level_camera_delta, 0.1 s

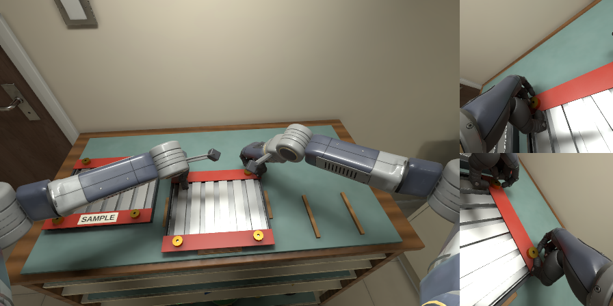R 68 559 450, 0 100 1, -59 0 80, 0, tips 15 37 106, 18 60 107, 6 45 63, -10 43 56, -22 42 50. L -144 562 427, 0 100 -1, 25 -1 -97, 22, tips 17 -21 106, 17 -72 108, 6 -43 74, -10 -41 66, -22 -39 59. Base. Camera 1456, 0 72 69, 100 0 0

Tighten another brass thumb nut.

R491501494499498500499t505516490i503486491m500500500r500500500l500500500 L498500500500500500501t500501500i500500500m500500500r500500500l501500499 B500500500
